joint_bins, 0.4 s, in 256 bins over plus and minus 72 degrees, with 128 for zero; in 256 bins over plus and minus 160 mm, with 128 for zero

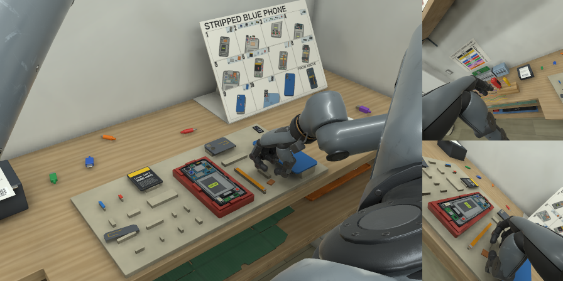R joints -44 54 -4 133 6 -51 56, 350 -385 43, -1 -1 -100, 95 -30 0, 5, tips 17 31 107, 25 62 109, 6 44 75, -13 40 67. L joints 59 75 -25 130 75 -98 61, 516 194 447, 0 0 -100, -100 0 0, 96, tips 17 13 122, 29 -106 123, 6 -107 125, -18 -107 121. Torso joints 738. Base. Camera 125 413 662, 36 -76 -55, -90 -43 1

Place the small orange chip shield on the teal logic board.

129 125 124 123 124 132 127 12 128 128 128 128 128 128 128 128 128 128 128 128 128 128 128 128 128 128 128 255 128 128 128 128 128 128 128 128 128 128 128 128 128 128 128 128
